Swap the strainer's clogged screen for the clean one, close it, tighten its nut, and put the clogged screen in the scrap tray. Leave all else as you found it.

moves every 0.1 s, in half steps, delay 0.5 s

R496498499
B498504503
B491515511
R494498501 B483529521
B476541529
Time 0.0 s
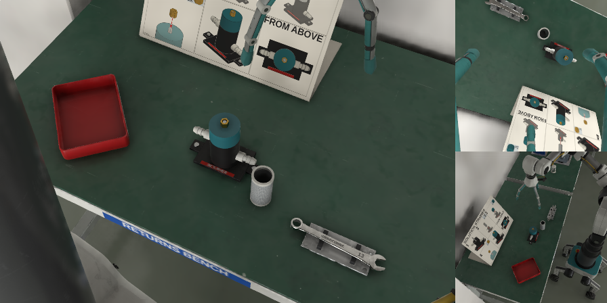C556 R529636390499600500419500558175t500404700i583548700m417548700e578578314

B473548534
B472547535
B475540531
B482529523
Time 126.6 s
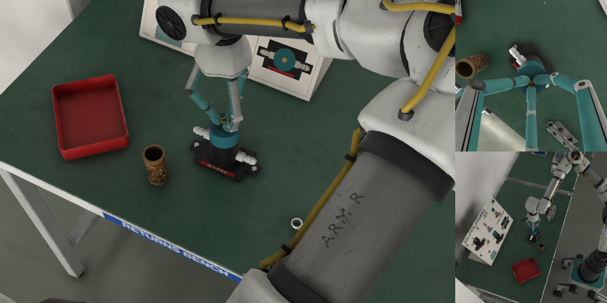C556 R499686392500600499598500479008t500490699i510506699m491506699e547577323

R499498499500492500500t500503499i497498499m503498499
R499500499500472500500t500499500i501500500m499500500e504504498
R499500499500448500500t500499500i501501500m499501500
R497500500500416500500t500498500i502501500m498501500
R497498500500388500500t500498500i502501500m498502500
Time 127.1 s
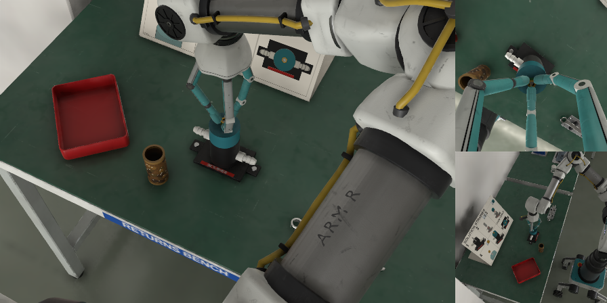C556 R499686392500600499594500465008t500490699i510506699m491506699e546576323

R497498500500370500500t500495500i504502500m497502500e527538501
R499498499500364500500i502501500m497502500
R499498499500362500500m498501500
R499498499500360500500e523536500
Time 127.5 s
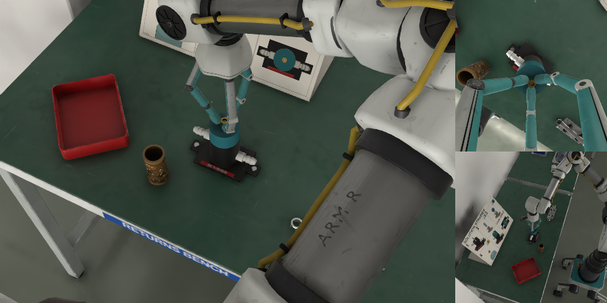C556 R499686392500600499597500477011t500488700i511506700m490506699e546576323

R497498500500360500500
R497498500500360500500
R496498499500360500500e516530501
R499498499500360500500
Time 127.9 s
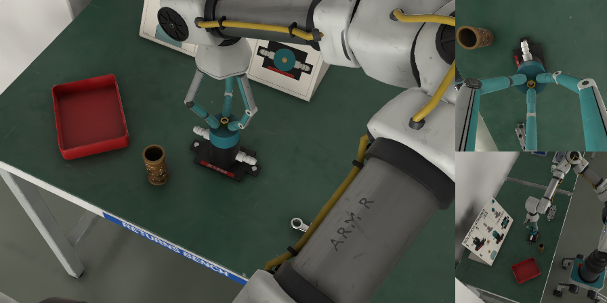C556 R499686392500600500586500551020t500483700i515508700m486508699e551583323

R499498499501360499500
R496498499500360500500e516530498
R497498500500360500500
R497498500499360499500
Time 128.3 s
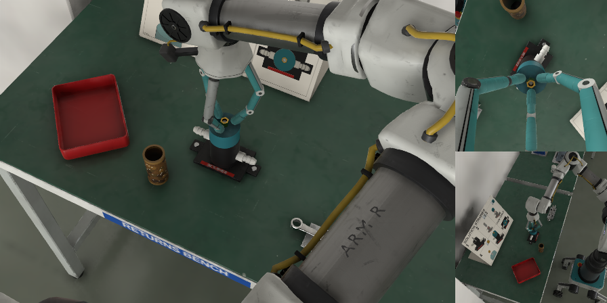C556 R499686392500600500534500594021t500483700i514508700m486509699e554587323

R496498499500360497500e509526503
R497498500501360499500
R497498500500358500500e508522500
R497498497500360500500
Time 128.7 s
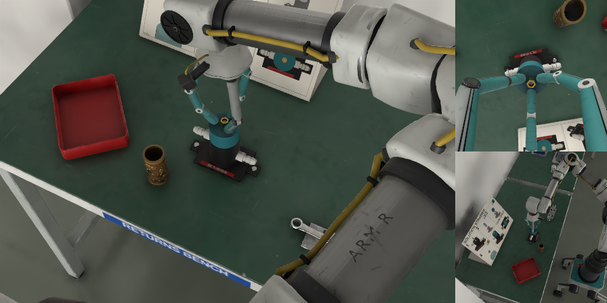C556 R499686392500600500457500590021t500483700i514508700m486509699e556592323

R499498499499360499500
R499498499500368500500e506518500
R497498500500404500500
R497498500500446500500
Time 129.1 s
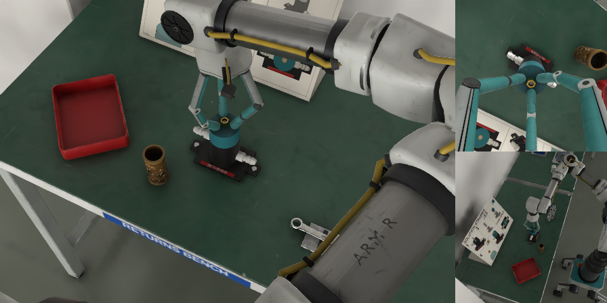C556 R499686392500600500403500524021t500483700i514508700m486509699e558597323

hold
hold
hold
hold
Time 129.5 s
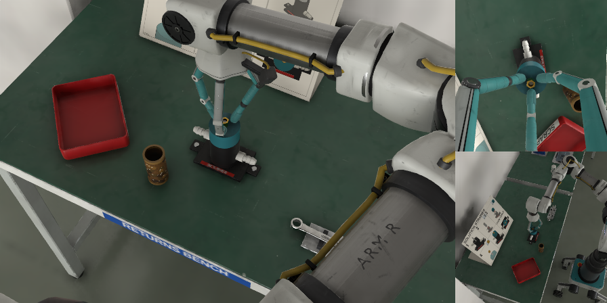C556 R499686392499600500414499449021t500483700i514508700m486509699e559600323

Rt500505500i495497500m504497500
hold
Rt500505500m504497500
Rt500505500i499500500m504498500
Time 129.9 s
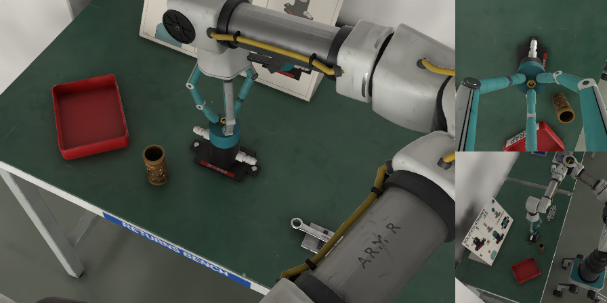C556 R499686392499600500423499437021t500483700i514508700m486509699e559600323

Rt500505500m504498500
Rt500502499i497498499m502499499
Rt500505497i491494496m507496496
R497498497t500508496i488493495m510494495
R497498497501522499500t500508497i489494496
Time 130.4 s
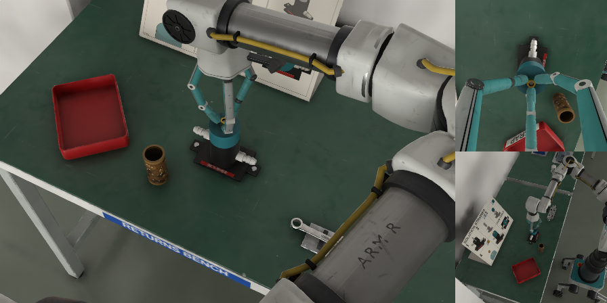C556 R499686392499600500422499437011t500489700i511507700m490506700e559600323

R497496497501562499500
R496496499500600500500
R497496500500624500500m510494496e494482500
R497496500500632500500t500508497i489494496
R496496499500634500500t500509497i488494495m511493496
R496496499500636500500t500510497i487493495m512492495e493478499
R497496497500636500500t500511496i486493494m513492494
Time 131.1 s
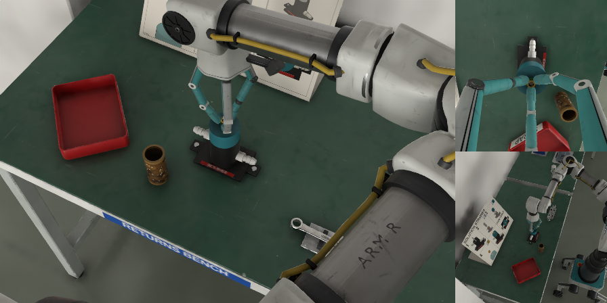C556 R499686392500600500412500452009t500489699i509505699m491505699e559600323

R496496499500636500500e491472497
R496496499500634500500
R496496499500634500500i487492495
R496496499501634499500e490476499
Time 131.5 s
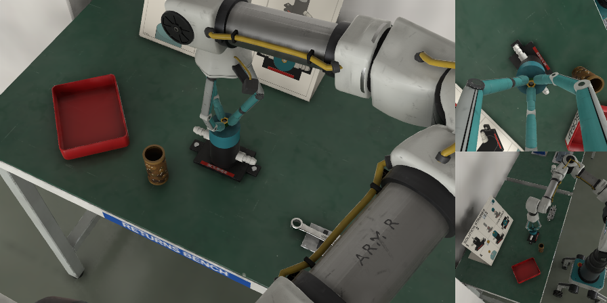C556 R499686392500600500401500514008t500489699i509505699m491505699e558597323

R497496500501636499500
R496496499501636499500e489472497
R497494500501636501500
R497496500501634501500e489474497
